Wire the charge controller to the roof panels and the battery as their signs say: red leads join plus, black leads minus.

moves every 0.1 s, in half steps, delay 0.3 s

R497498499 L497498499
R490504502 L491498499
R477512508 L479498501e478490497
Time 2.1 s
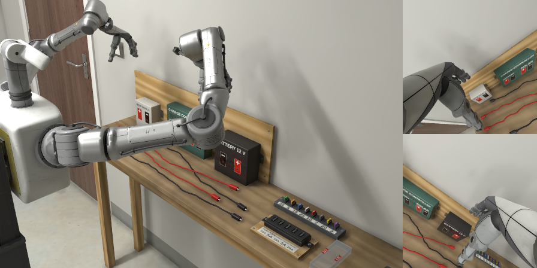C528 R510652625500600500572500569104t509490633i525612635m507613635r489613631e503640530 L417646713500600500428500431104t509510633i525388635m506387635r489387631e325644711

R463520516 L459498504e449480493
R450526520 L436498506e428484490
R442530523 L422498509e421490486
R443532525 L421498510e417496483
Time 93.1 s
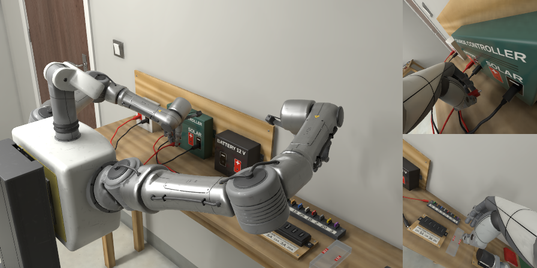C528 R576666517500600500573500569025t515530634i526571635m507571635r489544571e525623419 L473729675504600502547500412010t517462634i526436636m506435635r489454560e396659657

Lt503472488
Lt503472488
Lt503472488
L503500501499496498500t503472488
L508504505501490497500t503472488e524500496
L516508509502480499500t503472488e539504490
L524510513502474499500t503472488e548518487
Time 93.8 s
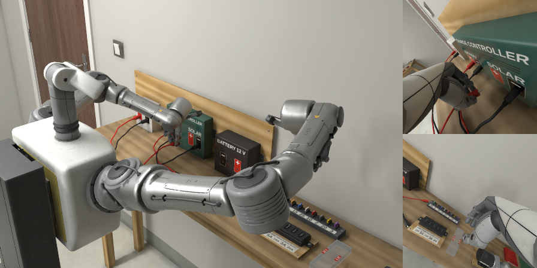C528 R576666517500600500573500569025t515530634i526571635m507571635r489544571e525623419 L473729675504600502548500412010t517462634i526436636m506435635r489454560e396659657

L524510513499474498500t503472488e550522486
L522508513501476497500t503472488e546516485
L517506513501480497500t503472488
L514506510502486499500t503472488
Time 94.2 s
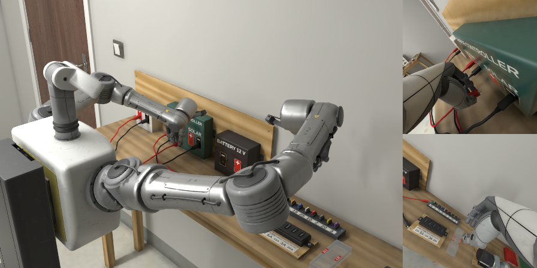C528 R576666517500600500573500569025t515530634i526571635m507571635r489544571e525623419 L477731677504600503559500419010t517462634i526436636m506435635r489454560e403660655

L512502510500492500500t503472488
L510500511500496500500t503472488
L511498513502498499500t503472488
L511498513t503472488
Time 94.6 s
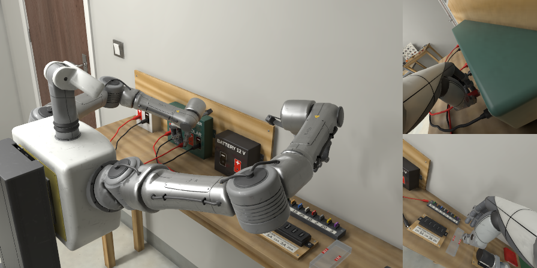C528 R576666517500600500573500569025t515530634i526571635m507571635r489544571e525623419 L481733680504600504570500429010t517462634i526436636m506435635r489454560e410663653

L510498509t503472488
L507498508t503472488
L504498505499500498500t503472488
Lt503472488
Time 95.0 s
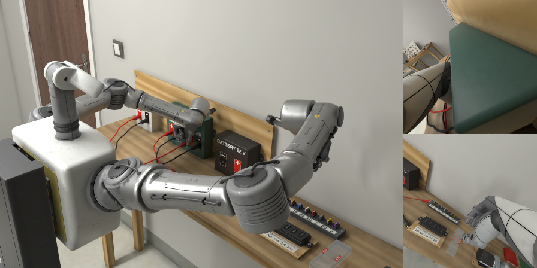C528 R576666517500600500573500569025t515530634i526571635m507571635r489544571e525623419 L485733682504600505572500430010t517462634i526436636m506435635r489454560e414664651

Lt503472488
Lt503472488
L501498504t504466484i497519492m499516492
L508498510t507453472i495527488m499524487
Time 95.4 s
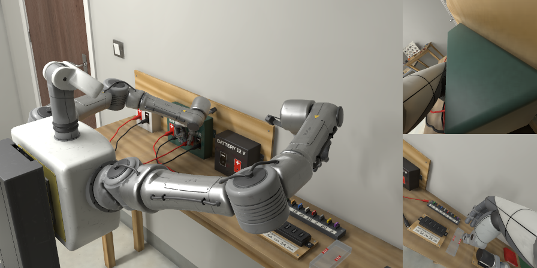C528 R576666517500600500573500569025t515530634i526571635m507571635r489544571e525623419 L485733683504600504572500431010t517462634i526436636m506435635r489454560e415664650

L514498514t508450469i494528487m499525486
L516498515t508450468m499525486
L514500516t508450468i495528486
L514500514t508450468
